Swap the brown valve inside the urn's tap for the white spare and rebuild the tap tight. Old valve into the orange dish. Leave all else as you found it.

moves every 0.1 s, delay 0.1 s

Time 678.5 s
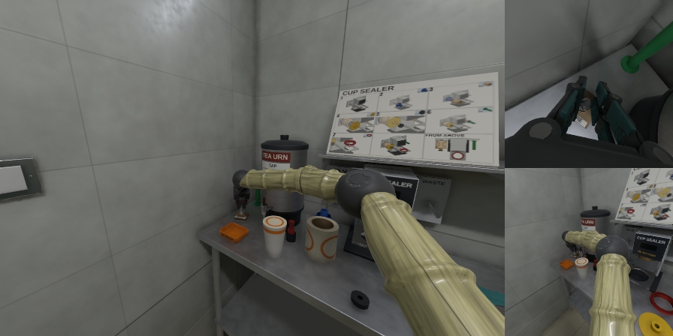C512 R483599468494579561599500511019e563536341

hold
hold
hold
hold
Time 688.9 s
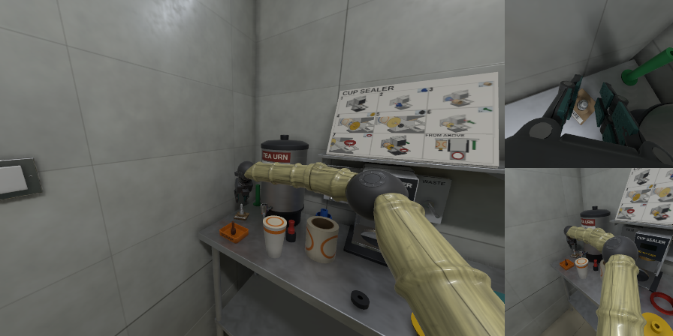C512 R483589467483579559596500528034e569537341

R500507500500500500492
R500514500
R500515500
R500510500
R500505499
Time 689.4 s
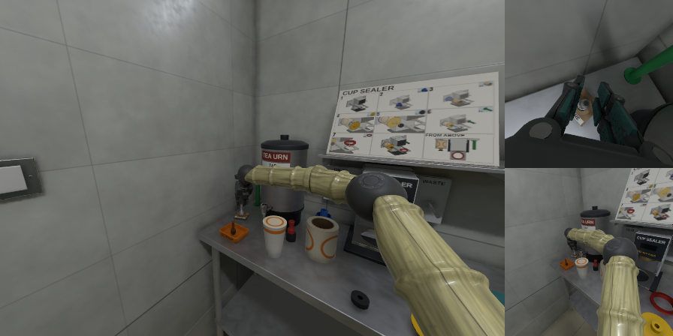C512 R483594467483579559596500528026e569538341

hold
hold
hold
hold
hold
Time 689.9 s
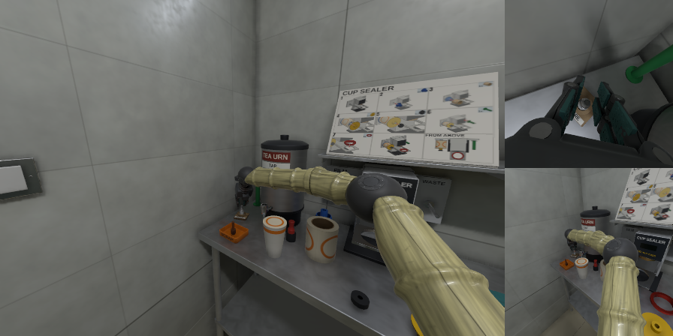C512 R483595467483579559596500528026e569539341

R500499500500500500481
hold
hold
hold
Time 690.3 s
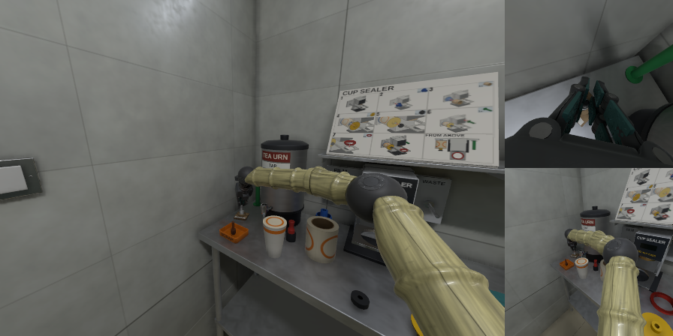C512 R483595467483579559596500528011e569539341

R499496500
R499488500
R501476498
R504465494500501500500
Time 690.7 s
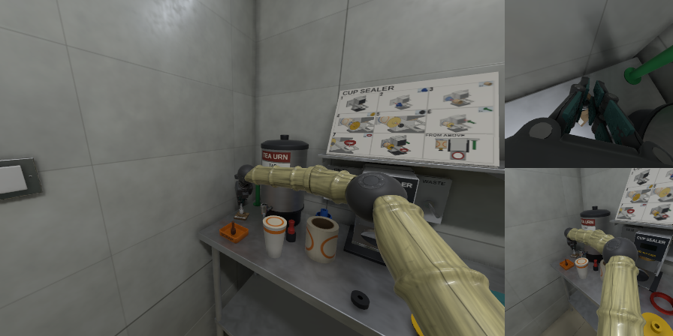C512 R483592467483579559596500528011e569538341

R509458489
R514457482500502500500
R519459476
R521462471499502500500
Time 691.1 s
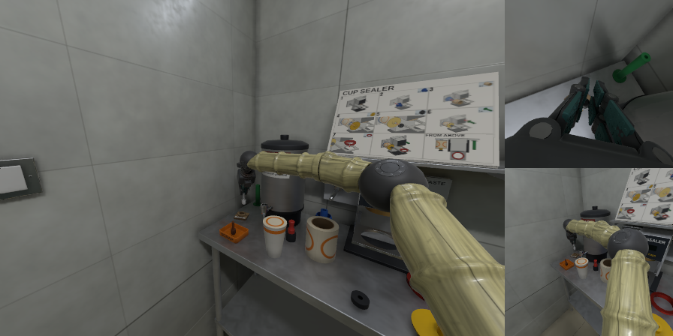C512 R487574461484578560597500526011e573529336

R523466469499502500500
R525470467499502500500
R527474464499502500500e532474472
R528478463
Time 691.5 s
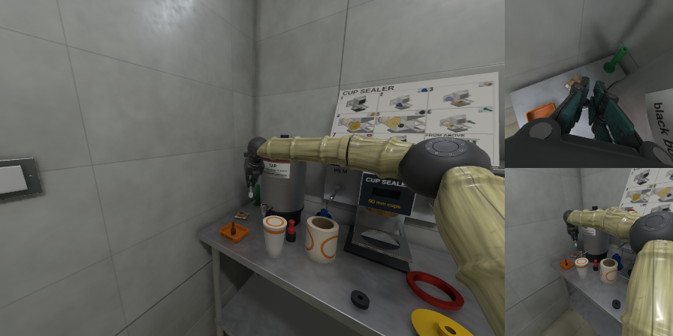C512 R497560448485578560597501523011e586518326

R527483464499502500500
R525489467
R520498474
R514508482500501499500
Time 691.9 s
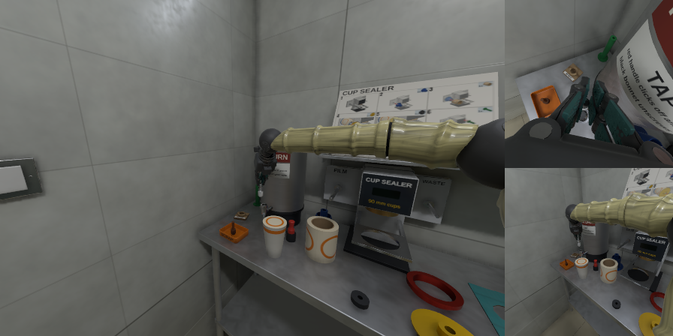C512 R508553433486578561598501521011e600509314

R507515490
R502516496
R500511499499500500500
R500505501
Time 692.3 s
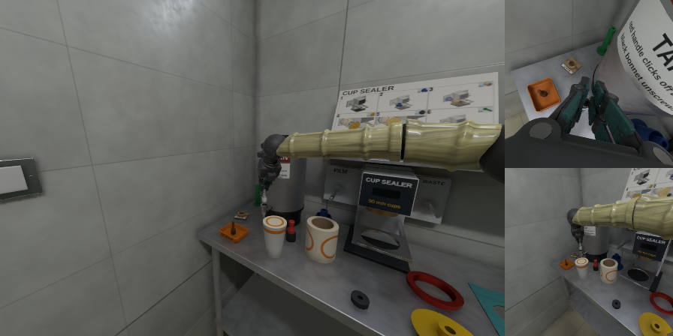C512 R511559429488579561598500520011e605508311

hold
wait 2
R499501500
R499503500
R500505500
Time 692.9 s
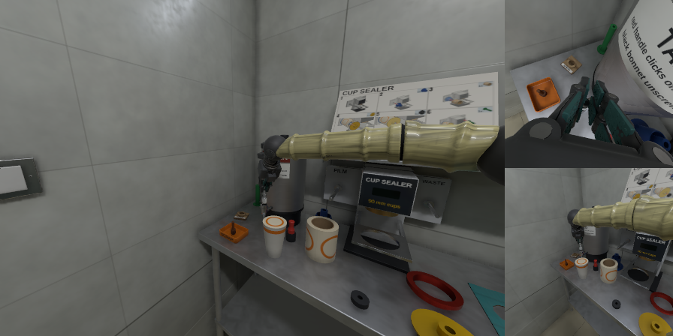C512 R511560429487579560598500520011e605509312

R500505499
R500505499
R500505500
R500505500
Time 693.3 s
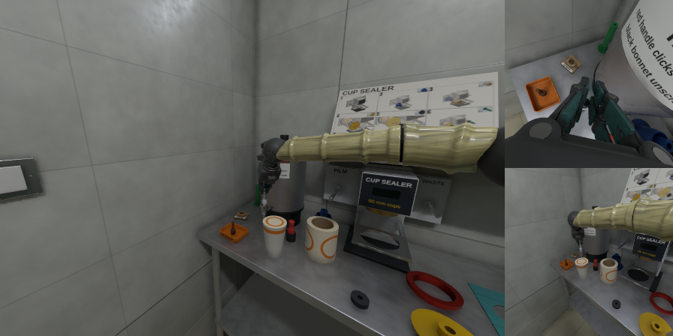C512 R511562429487579560598500520011e605509312

R500505500
R499505499
R499505499
R500505500
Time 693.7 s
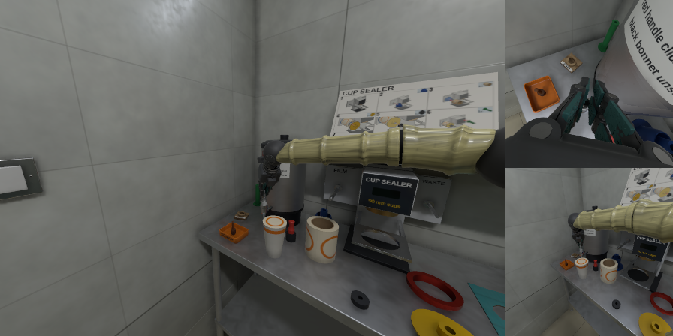C512 R511564429487579560598500520011e605510312

R500505500
R500505500
R500505500
R500505500
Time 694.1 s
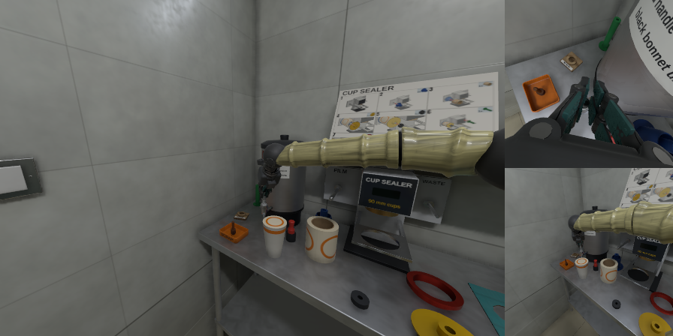C512 R511567429487579560598500520011e606511313

R500505500
R500505500
R499505500
R499506500
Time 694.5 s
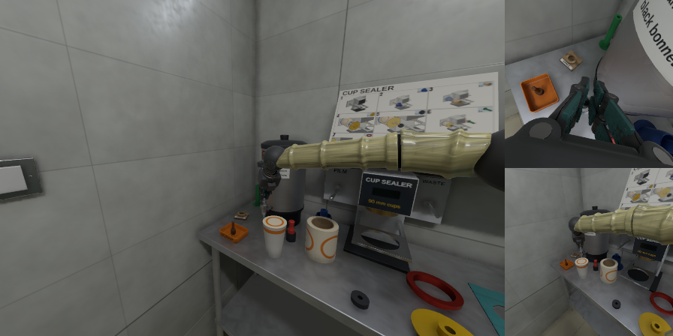C512 R511569429487579560598500520011e606511313

R499507499
R499500500
hold
hold
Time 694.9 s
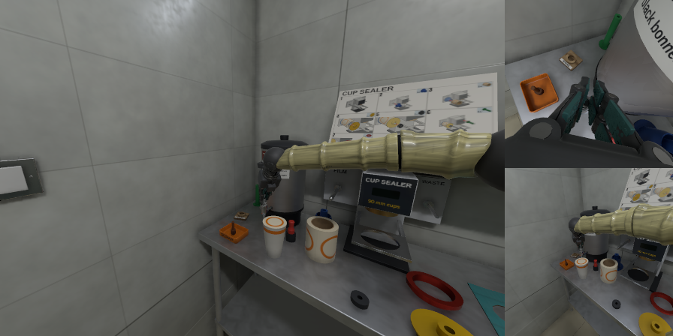C512 R511569429488579561598500520011e606511313

hold
hold
hold
R500500500500500500540
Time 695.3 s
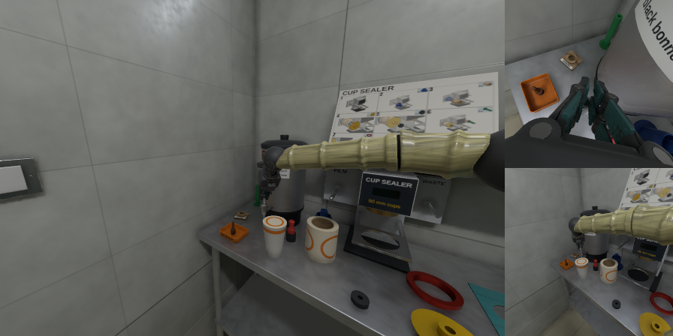C512 R511569429487579560598500520011e606511313

R500500500500500500540
R500500500500500500540
R500499500500500500524
hold
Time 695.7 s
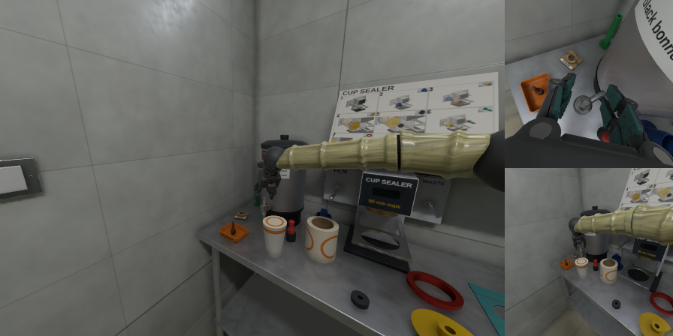C512 R511569429487579560598500520058e606511313

hold
R499495499
R499486499
R501481496499498499500
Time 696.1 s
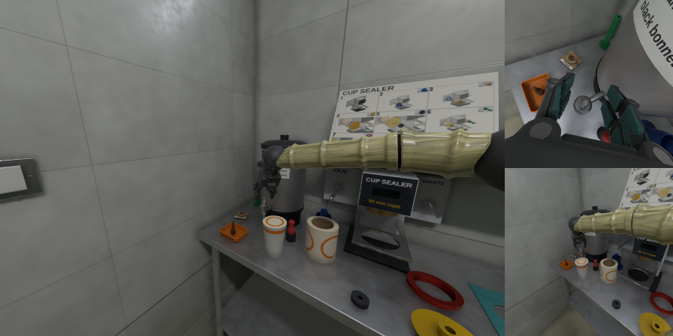C512 R511568429487579560598500520058e606511313

R503482490496495496500
R513492482492491492500
R526504476487485487500
R537515475482479485500
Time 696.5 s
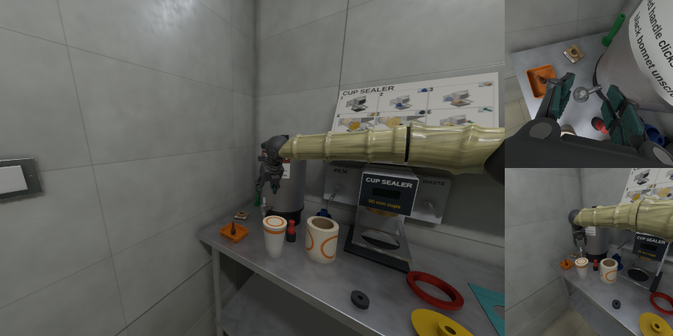C512 R515562424489584552595494530058e608510311

R542523479478475484500
R542528486477473486500
R538532492477473488500
R533533497480477491500
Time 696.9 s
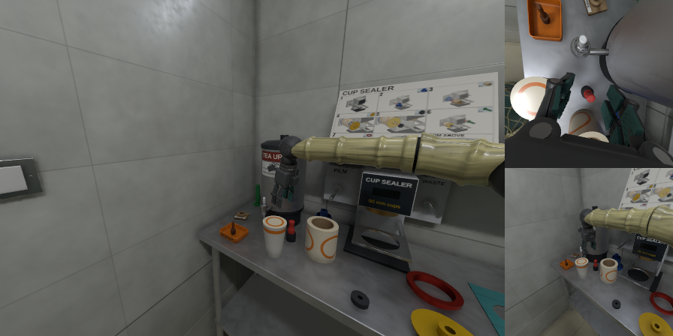C512 R532572416495598521575490565058e615517313

R523532501485482494500
R513526502490487497500
R506520501494492498500
R502513501
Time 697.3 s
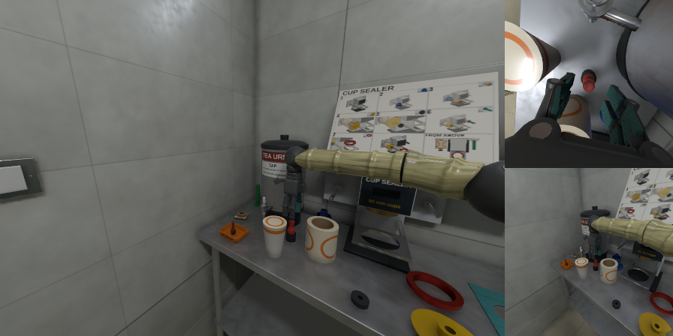C512 R541584416499600501556500583058e615527319

R500505500500499499500
hold
hold
R500501500
hold
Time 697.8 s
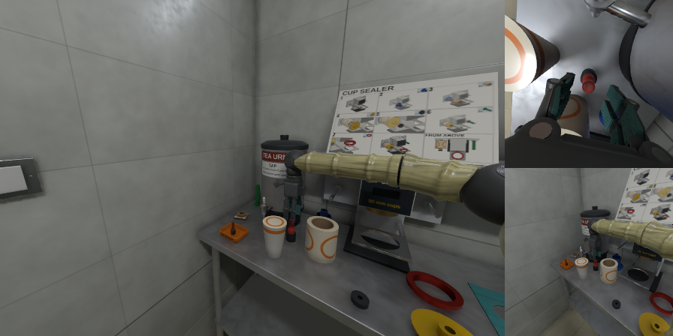C512 R541587416500600500555500584058e614528321

hold
R499510500
R499522500
R500534500
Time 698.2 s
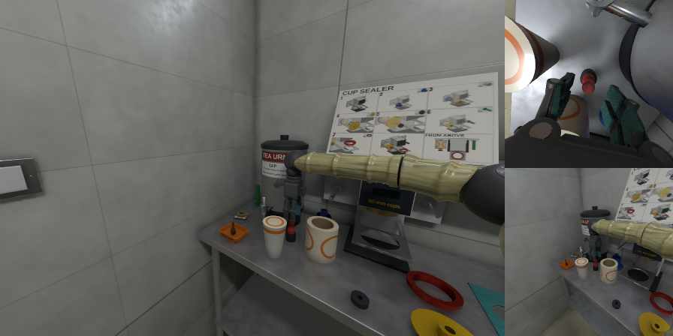C512 R541588416500600500555500584058e615529321

R500538499
R500535500
R500530500
R500524500
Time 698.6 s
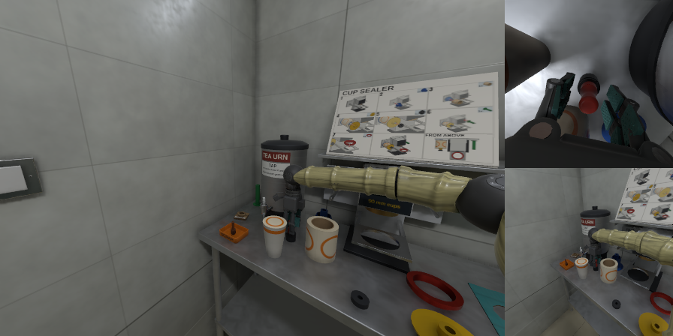C512 R541604416500600500555500584058e616535323

R500517499
R499508499
R499502500
hold
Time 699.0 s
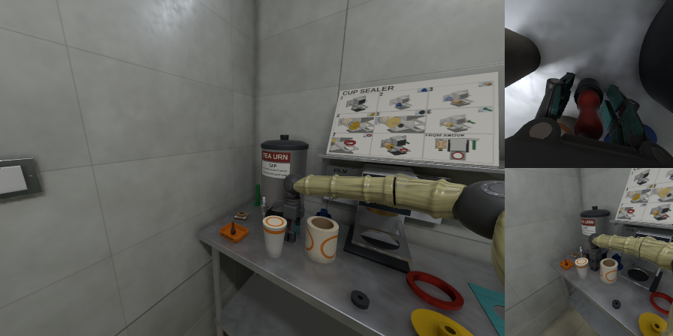C512 R541611416500600500555500584058e617538324

hold
R500499499500500500474
hold
hold
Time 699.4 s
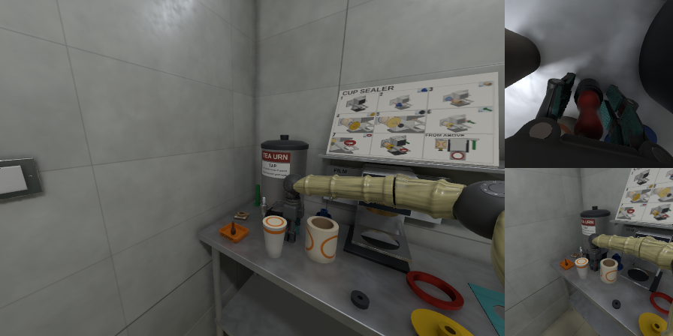C512 R541611416500600500555500584048e617538324

hold
R500498500
R500488500500497500500
R499475500500491500500
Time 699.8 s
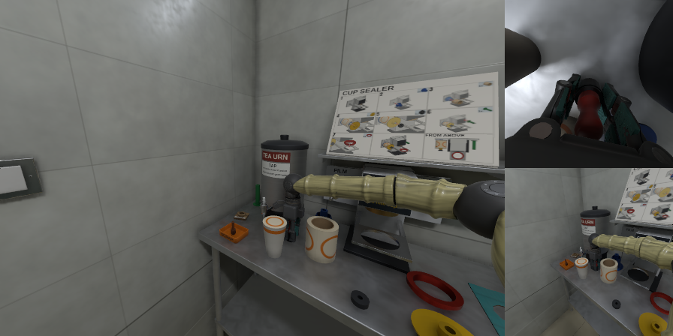C512 R541611416500600500554500584040e617538324

R498463498500477500500
R496458497500463500500
R494458497500457500500
R491461498500454500500
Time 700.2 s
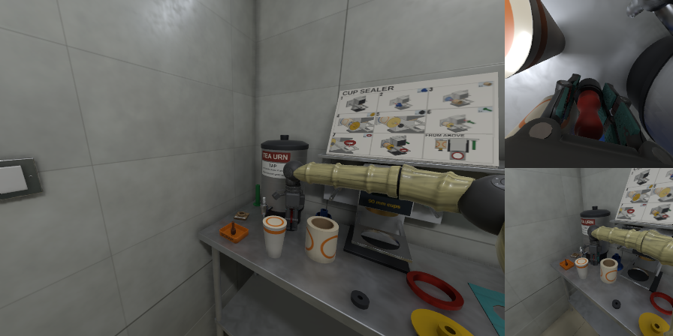C512 R540595415500600501517499599040e617535322

R488464499500454500500
R487467500499454500500
R485469501499454500500
R483471502500454500500
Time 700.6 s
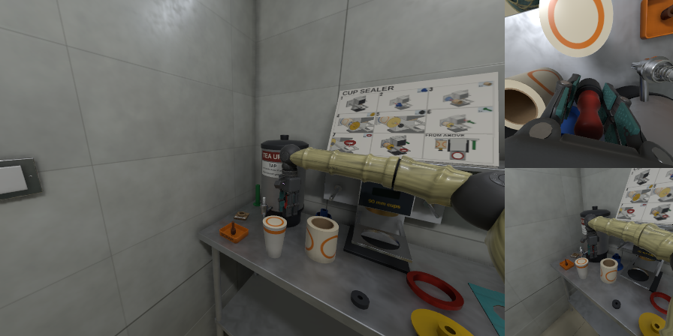C512 R535579415500600500450500587040e614533323

R480473503501454500500
R478476505500454500500
R474478508500453500500
R472481511500454500500
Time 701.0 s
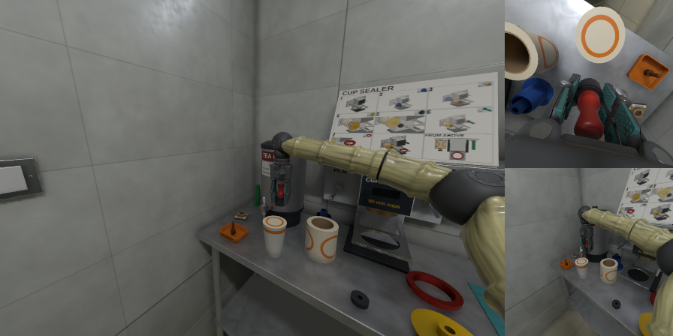C512 R527568416500600500406500535040e607533327

R471485515500455500500
R471489518501457500500
R477496520501463500500
R485503518501470500500
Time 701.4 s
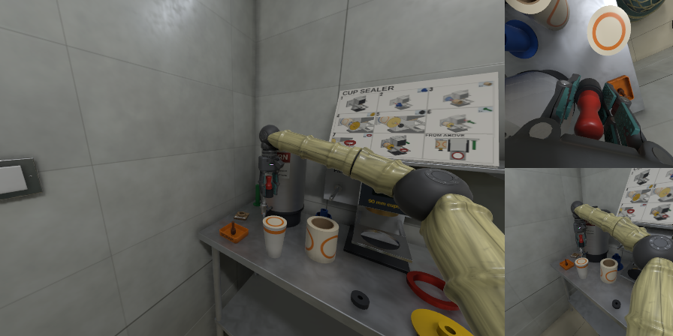C512 R515562423500600500404499471040e592534334

R493512511501476500500
R498519504501481500500
R501519500500489500500
R501514499500496500500
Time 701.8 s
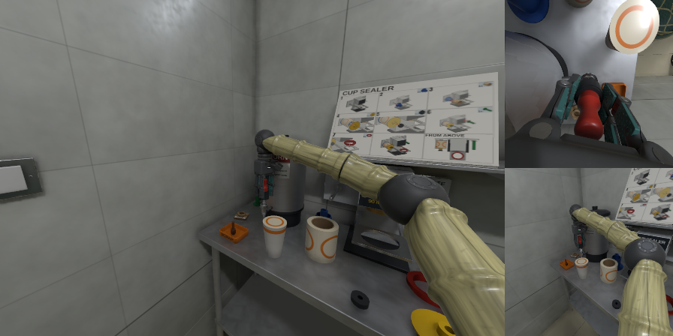C512 R512568427500600500419500441040e587538338

R499507499500499500500
hold
hold
hold
R500501500
